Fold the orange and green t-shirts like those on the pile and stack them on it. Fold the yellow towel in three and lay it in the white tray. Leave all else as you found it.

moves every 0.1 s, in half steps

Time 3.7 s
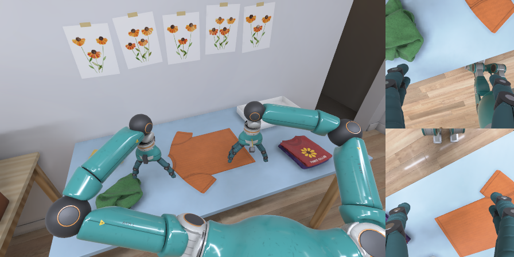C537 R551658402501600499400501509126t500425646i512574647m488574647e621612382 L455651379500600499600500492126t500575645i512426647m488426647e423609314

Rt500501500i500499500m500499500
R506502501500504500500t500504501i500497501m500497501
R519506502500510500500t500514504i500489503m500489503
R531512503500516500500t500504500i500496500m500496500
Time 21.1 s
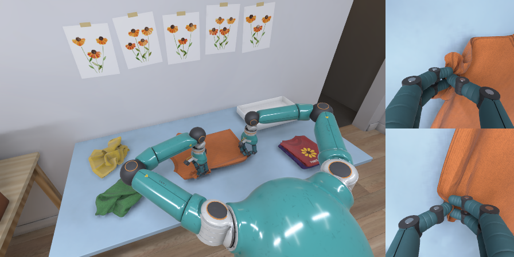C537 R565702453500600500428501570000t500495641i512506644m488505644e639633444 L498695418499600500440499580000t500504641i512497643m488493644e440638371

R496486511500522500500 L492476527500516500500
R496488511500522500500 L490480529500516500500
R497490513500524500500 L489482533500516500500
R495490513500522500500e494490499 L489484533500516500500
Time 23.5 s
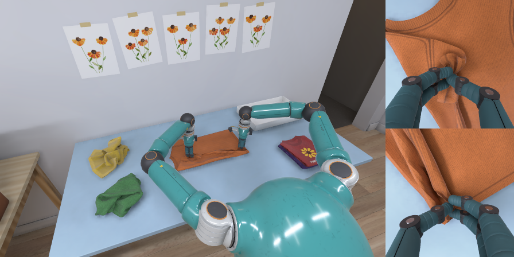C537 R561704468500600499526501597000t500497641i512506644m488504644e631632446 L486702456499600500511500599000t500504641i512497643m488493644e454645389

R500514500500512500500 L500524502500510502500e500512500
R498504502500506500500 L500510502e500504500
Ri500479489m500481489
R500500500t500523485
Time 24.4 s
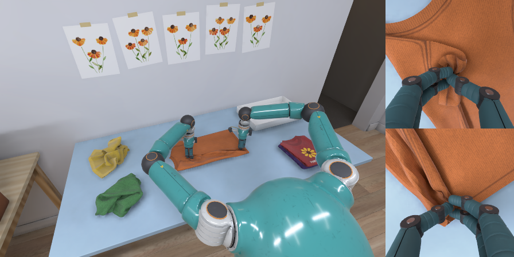C537 R560705469500600499529501596000t500497641i512506644m488505644e630633446 L486704457500600501514500599000t500504641i512497643m488493645e454647389

R497500515t500486503i500510501m500512501 L497502515t500513503i500486503m500491501
R499500521t500488504i500508502m500510502 L494500520t500512504i500488503m500492502
R501500520t500478504i500517502m500518502 L495500522t500523504i500480503m500482502
R502500520t500491502i500507501m500508501 L499502521t500513503i500492502m500491502
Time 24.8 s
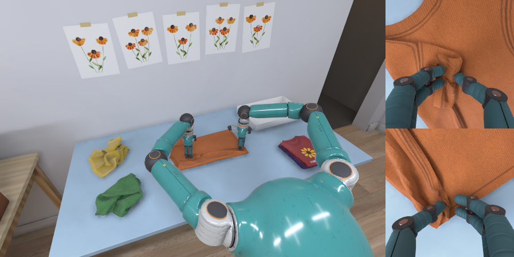C537 R560705473500600499529501596021t500480645i512518646m488519646e629634446 L485704461500600500514500599022t500521645i512482646m488481646e457647392

R504500518t500488501i500509501m500509501 L501500520t500512501i500488501m500486501
R504502518i500504500m500504500 L501500522t500503500i500493500m500491500
R502502520t500492500i500505500m500505500 L501502522t500504500i500490500m500489500
R501500520t500494500i500504500 L501502522i500492500
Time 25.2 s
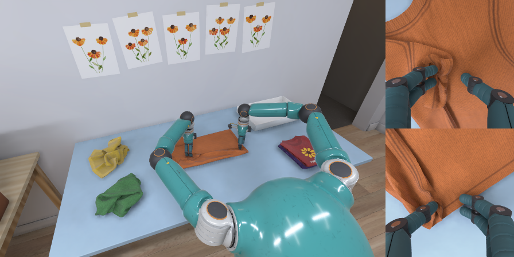C537 R561705477500600499529501596036t500471646i512524647m488525647e628635446 L485704466500600500514500599040t500527646i512471647m488469647e461647395

R498496519 L497498521m500495500
R498494517t500499500i500501500 L496496519m500498500
R497488515t500502500 L495492515m500501500
R497482513t500504500 L496486511i500501500m500502500
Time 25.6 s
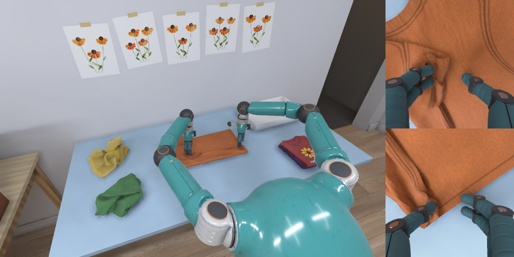C537 R561703481500600499530501596039t500469646i512526647m488526647e626635447 L484703470500600500514500599044t500528646i512467647m488466647e465647398

R496480509 L498482509i500504500m500505500
R495480507 L497482507m500505500
R498480509 L497484507i500504500
R498480509t500501500 L499484506
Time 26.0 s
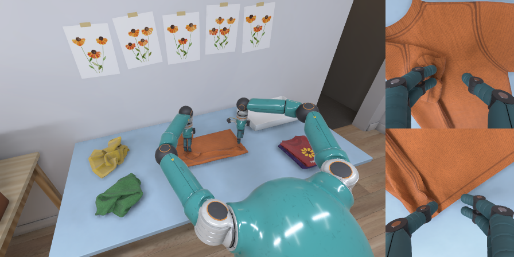C537 R560699483500600499529501596036t500472646i512526647m488526647e625634446 L484700471500600500514500599040t500528646i512471647m488471647e466645399

R497480507 L499482506
R497480505 L499482504
R499480506 L499482504
R497480507 L497482505
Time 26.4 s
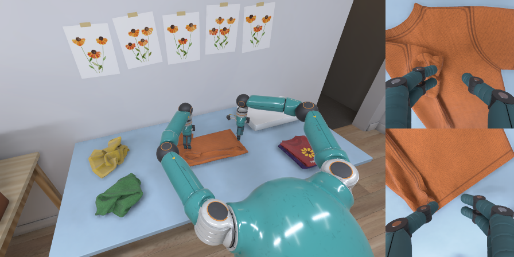C537 R560695484500600499530501596036t500473646i512526647m488526647e624632446 L483696472500600501514500599039t500528646i512472647m488471647e468643400

R497480507 L497482505
R497480507 L499482504
R497478505 L499482504
R499480504 L499484504
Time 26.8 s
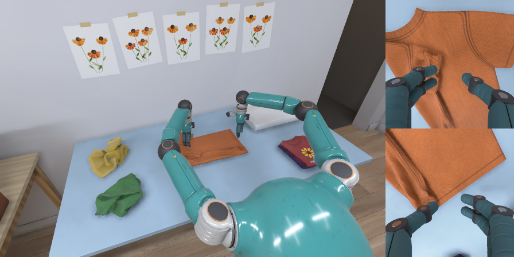C537 R559690486500600499529501596036t500473646i512526647m488526647e622631446 L483691474500600501514499599039t500528646i512472647m488471647e470641400

R499484504 L499486504
R499490504 L501490504
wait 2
R500500500
hold
B501500500
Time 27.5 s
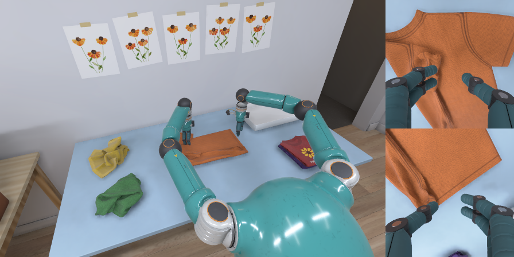C537 R559688486500600499529501596036t500473646i512526647m488526647e622630446 L483689474500600501514499599039t500528646i512472647m488471647e471640401

B509500500
B523500499
B539499499
L497506507498500500500 B549499498
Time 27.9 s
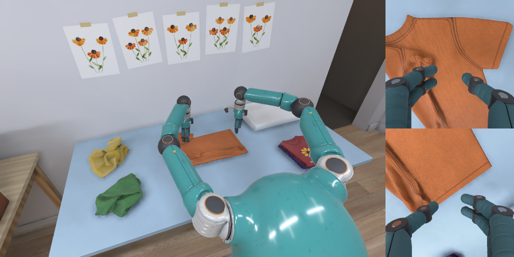C537 R556687494500600500530500596036t500473646i512526647m488526647e619630454 L481689482500600501514499599039t500528646i512472647m488471647e468640410

R499504506 B552499498
L500500500 B547499499
B536499499
B520499499
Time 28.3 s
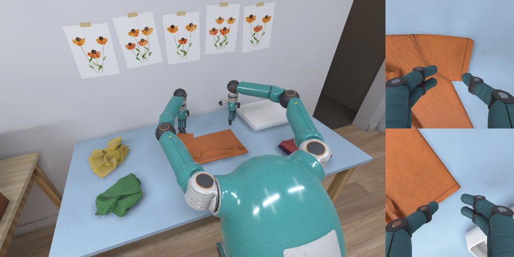C537 R551688515500600499530501595036t500473646i512526647m488526647e614630474 L475690504499600500515500599039t500528646i512472647m488472647e463640430

hold
hold
hold
hold
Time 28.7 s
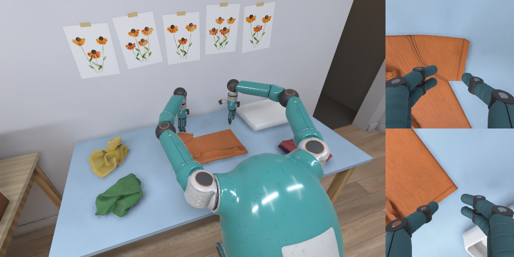C537 R551687516500600499530501595036t500473646i512526647m488526647e613630475 L475689504499600500515500599039t500528646i512472647m488472647e463640431

hold
hold
hold
hold
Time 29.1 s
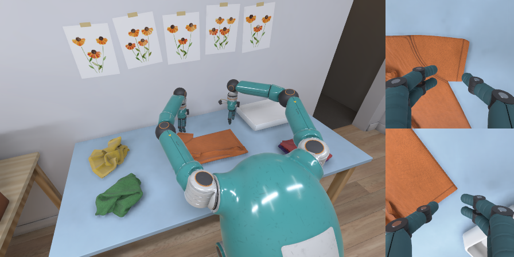C537 R551688516500600499530501595036t500473646i512526647m488526647e613630475 L475689504499600500515500599039t500528646i512472647m488472647e462640431

hold
R500506500500494500500 L498506502m500501500
R498512498500488500500t500501500m500499500 L499512504500502500500i500501500m500502500
R498520498500482500500 L499518506
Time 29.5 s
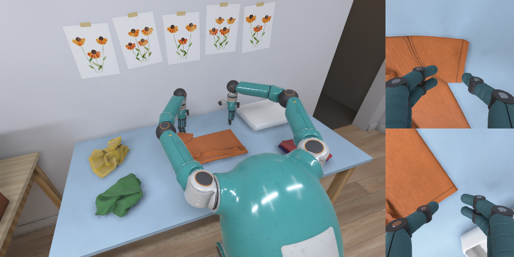C537 R551690516500600499524501597035t500473646i512526647m488526647e613630475 L475691505499600500516500599039t500528646i512472647m488473647e463641432

R496524501500476500500i500499500 L497522507500502500500t500498500m500501500
R496526501500472500500 L497524507t500499500i500501500m500501500
R496528499502472500500t500501500 L498524509500504500500t500498500
R497528497502474500500 L498524509i500502500m500501500
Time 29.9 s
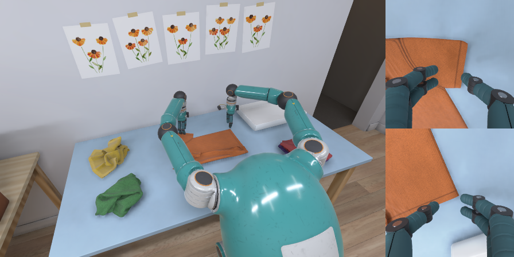C537 R550696516500600500504500600034t500474646i512525647m488525646e613634476 L474696507500600500518500598036t500527646i512473647m488474647e465643433

R498526498500474500500 L498524509500502500500i500501500
R496526499500474500500i500499500m500499500 L498524509500502500500i500502500m500502500
R496526499500474500500t500501500 L497524507500504500500t500499500i500501500m500501500
R498526498500472500500i500499500m500499500 L495524507i500502500m500502500
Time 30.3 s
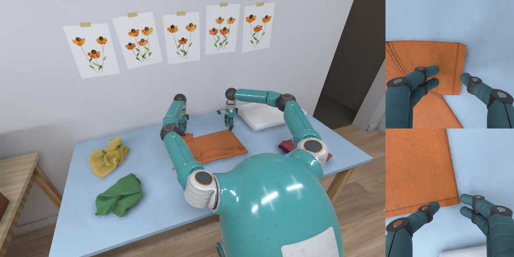C537 R549701516500600500484500599032t500475646i512524647m488524646e613637477 L474702508500600500520500598034t500526646i512475647m488475647e467646434

R498526500500474500500 L498524509500502500500t500498500i500501500m500501500
R498522500500480500500e496504501 L499520506500502500500t500499500i500501500m500501500
R498514500500486500500 L499512504500502500500
R500506498500492500500 L498506502
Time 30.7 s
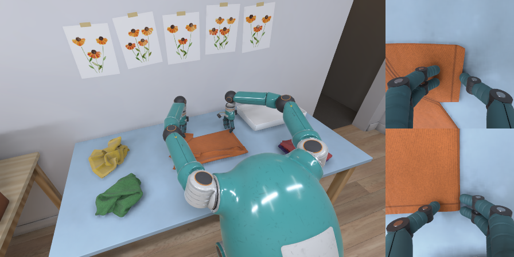C537 R549705515500600499470501595031t500475646i512524647m488524646e612639477 L473705510500600500521500598031t500525646i512476647m488476647e469648435

hold
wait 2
L500502500
R500504500 L500504500
R500506500 L500506500
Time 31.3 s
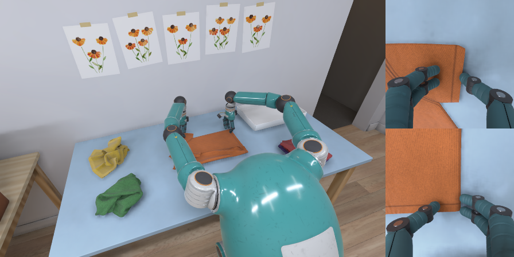C537 R549706515500600500470501595031t500475646i512524647m488524646e612639477 L473706510500600500521500598031t500525646i512476647m488476647e470648435

R500508500 L500506500
R498508502 L500508500m500501500
R498508502
R500508500
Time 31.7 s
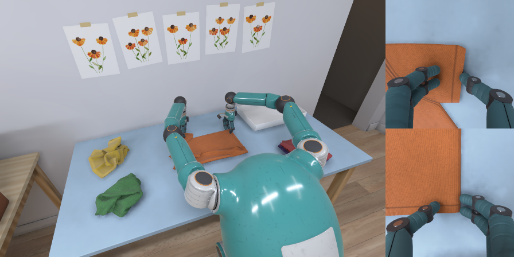C537 R549707515500600500470500595031t500476645i512524647m488524646e612640477 L473706509500600500521500598031t500525646i512477646m488477646e469649435

hold
Rt500504499i500497499m500498499 Lt500496499i500502500m500502500
R501508496t500512497i500491498m500491498 L500508500t500489497i500506499m500507499
R503508493t500522492i500483495m500483495 L499508496t500480493i500514496m500514496
R503506495t500529485i500476491m500476491 L499506496t500473487i500521492m500521492
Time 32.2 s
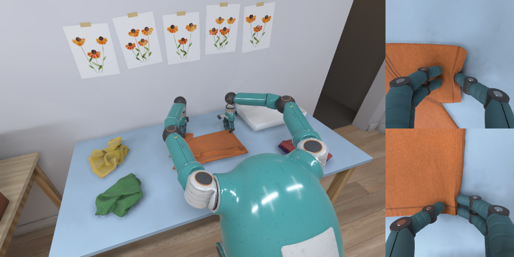C537 R549707515500600499470501595019t500483643i512519645m488519645e613640477 L473706509500600500521500598020t500518644i512480645m488481646e468649435

R503504493t500524487i500479492m500479492 L499504496t500476488i500521492m500520492
R503502493t500512495i500488496m500488496 L499502496t500488495i500512496m500512496
R503504493t500509497i500491498m500491498 L499504494t500493498i500508498m500507498
R502506491t500507498i500493498m500493498 L499506494t500496499i500506499m500506499
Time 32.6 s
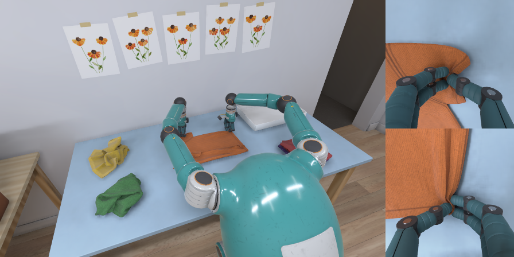C537 R550708514500600500470500595000t500495639i512509643m488510643e614640477 L473706508500600500521500598000t500504639i512491643m488491643e466649434

R502508491500500500500t500508497i500491497m500491497 L499506494t500494498i500507498m500507498
R503508493t500507497i500492497m500491497 L497508495t500495499i500506499m500506499
R504508491t500513494i500487495m500487495 L496508493t500488494i500511496m500511496
R504508491t500513493m500486494 L498508492i500511496
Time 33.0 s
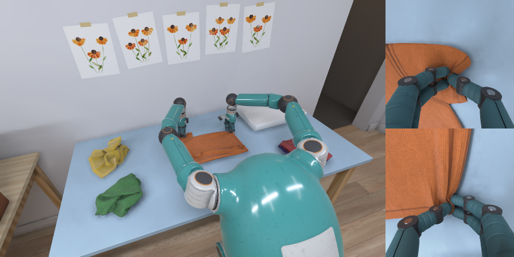C537 R550708512500600500470500595000t500495641i512509644m488510644e616639477 L473706507500600501521500598000t500505641i512492644m488492644e464649433

R503508493t500519488i500481491m500481491 L498510492t500481489i500517492m500516492
R503508493t500521487i500480490m500479490 L498508492
R503508493i500480490 L497508495t500478487i500519491m500518491
Lt500478486i500520490m500519490
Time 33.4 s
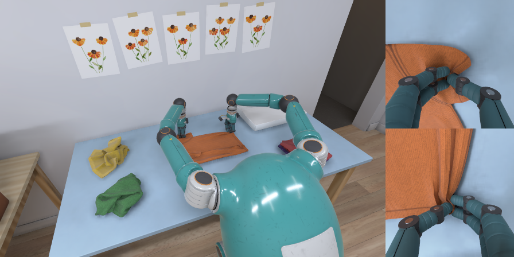C537 R550708511500600500470500595000t500496641i512509644m488509644e617639477 L473706506500600501521500598000t500504641i512492644m488493644e462649432

Ri500479490
Lt500478486
hold
hold
Rm500479490
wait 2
R502506498500500500500t500522486 L499500496500498500500
R501502496502500500500 L499490496502494500500
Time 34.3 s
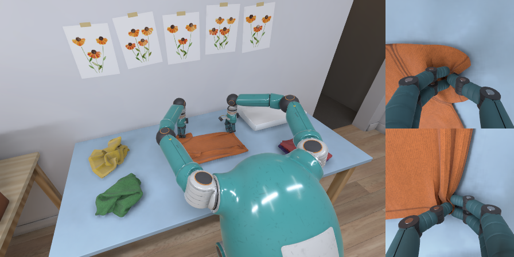C537 R551707510500600501470499595000t500496641i512509644m488509644e617639477 L473706505500600501520499598000t500504641i512492644m488493644e462649432

R501496496504498501500 L501476494504490501500
R501490496507498503500 L504464491504486501500
R503486495507500503500i500479489m500479489 L503460487504484501500
R503486493506500501500 L505462485506484501500
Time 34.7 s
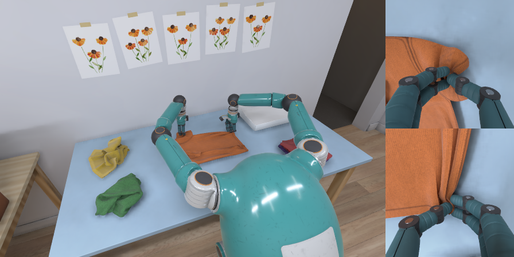C537 R551705509498600505469494595000t500496641i512508645m488509644e620637476 L473699503499600504509496599000t500504641i512492644m488493644e457645429

R501486494506500501500 L506464480506486501500
R502486491507500503500 L507464478506486501500
R502488491505500503500 L509468475504486501500
R504490491505500503500 L510472471504488499500
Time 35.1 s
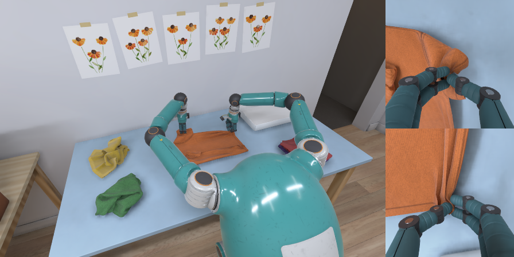C537 R551703508497599510469490595000t500496641i512508645m488509645e622635476 L475691498497600509499491600000t500504641i512492644m488493644e451641424

R504490489507500503500 L509476469504488499500
R503490487506500501500 L509478467504488501500
R503492487504500501500 L511480467506486501500
R506494488504500501500 L513482466506486499500
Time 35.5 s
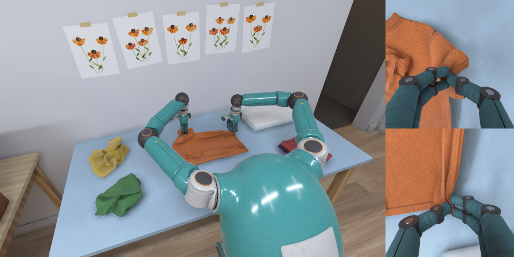C537 R552701505496599514470485594000t500496641i512508645m488509645e625634475 L477686491496599513489486598000t500504641i512492644m488493644e445639419

R505494487507500503500 L512484464504488499500
R503494487507500503500 L512486462504488499500
R503494487504500501500 L512488462506488499500m500519490
R505496487504500501500 L512492462506488499500
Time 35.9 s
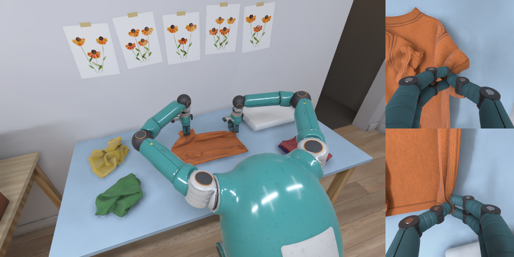C537 R553699502494598519470481593000t500496641i512508645m488509645e628633474 L480683483495598517480482596000t500504641i512492644m488493644e441637414

R505498487507500503500 L512496462504488499500
R505500485507500503500e513490495 L513500460504488499500
R505502485504500501500 L513502460506488499500
R505502487504500501500 L512504462506488499500
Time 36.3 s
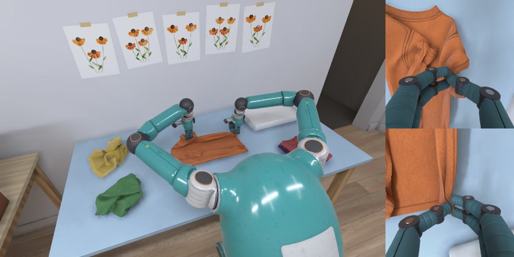C537 R554699499493597523470476592000t500496641i512508645m488509645e631631473 L483683474493598521471478593000t500504641i512492644m488494644e437636408

R505504487504500501500 L512508462504488499500
R505502487507500503500 L514508462506486499500
R505504487507500503500 L514510462505486497500
R505506487507500503500 L512512462505486497500
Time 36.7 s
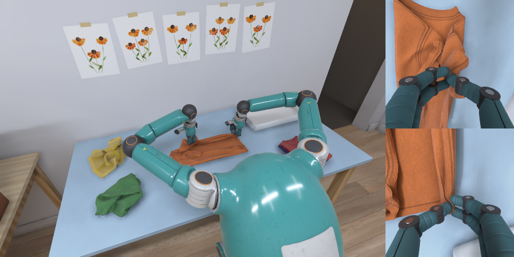C537 R555700496491596528471471591000t500496641i512508645m488509645e633631472 L486685466492597525461474588000t500504641i512492644m488494644e434636404

R503506487507500503500 L510518465505488497500e490498482
R503508487504500501500 L509522469506488499500
R504510489506500501500 L510526471506486499500
R504510491507500503500 L508530473505486497500
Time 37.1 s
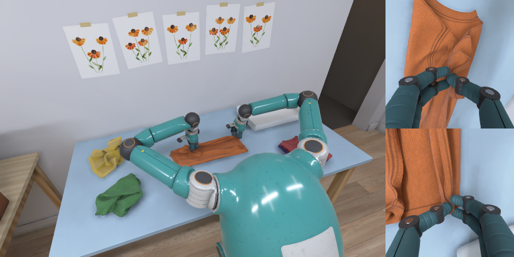C537 R556701494490594532471467590000t500496641i512509645m488509645e635632472 L488690460491595528453471583000t500504641i512492644m488494644e432637401

R502512491507500503500 L507534478507486496500i500521490
R503512493507500503500 L508536480507484496500
R501514494507500503500 L507538484507484496500t500478485
R501514496507500503500 L506538488507486496500i500521489m500519490
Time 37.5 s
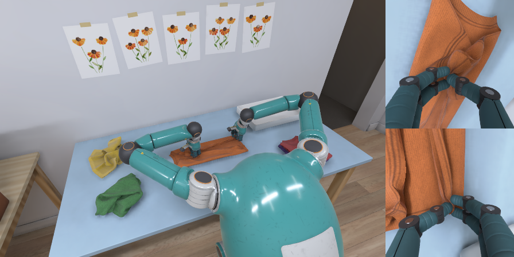C537 R556704492488592537472461587000t500496641i512509645m488509645e636633472 L489698455490594533442467574000t500504641i512492645m488494644e430641400

R502512498506500501500 L503532493505490497500t500477485
R502508500504500501500 L501522496504492499500
L500512498
hold
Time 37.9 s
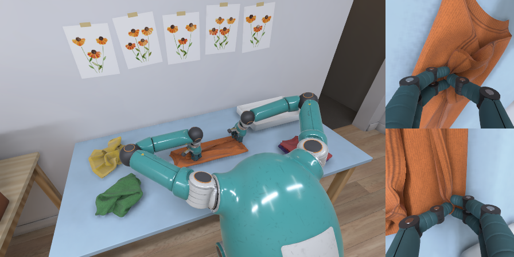C537 R556706492487591540472458586000t500496641i512509645m488509645e636634472 L489703455489593535438466571000t500504641i512492645m488494644e430644400

R500502500
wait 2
R502500498 L502498498
R501500496t500514492i500485493m500485493 L501498496t500485491i500515493m500513494
R501500496t500498500i500499499m500499499 L501498496t500502500i500501499m500499500
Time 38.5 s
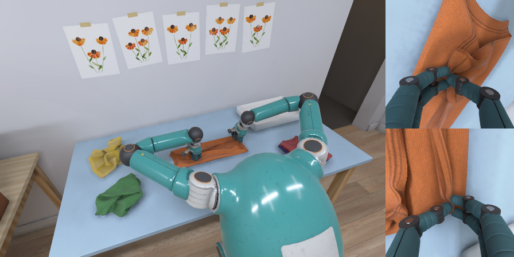C537 R556706492487591540472458586000t500496641i512509645m488509645e637634472 L489702454489593535438466571000t500504641i512492645m488494644e430644400

R503500495t500488504i500507502m500507502 L501500496t500511504i500493502m500491502
R503500495t500479505i500516502m500515502 L501500496t500521504i500484502m500482502
R503496493t500484505i500510502m500510502 L501496496t500513504i500491502m500490502
R502488489t500479503i500510501m500510501e503486497 L503486493t500512501i500489501m500489501
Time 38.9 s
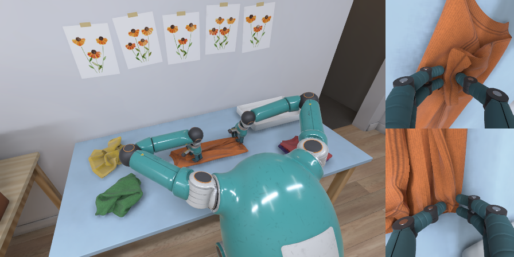C537 R557705491487591540472458586018t500484644i512520647m488519647e637634472 L490702453489593535438466571022t500520645i512481647m488481646e430643399

R504480489i500503500m500503500e505480495 L503476493t500504500i500496500m500496500
R502474491500498498500t500483501i500504500m500504500 L501470496498504500500t500504500i500495500m500495500
R500470492497494497500 L500470500496506501500t500502500
R493468489494488493500t500496500i500502500 L495472503492510500500
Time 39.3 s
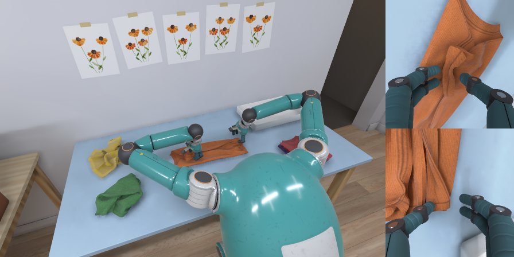C537 R557699488488591539470459586042t500465646i512524647m488524647e638630471 L490696452489593534440467573032t500525646i512476647m488476647e430640399

R491472488494484491500t500506500 L491476504488516501500e498480490
R485472487494482491500t500509500 L487478505488516501500e498480490
R482474486494484493500 L485478506490514500500
R482474486494488493500 L485478506490512502500
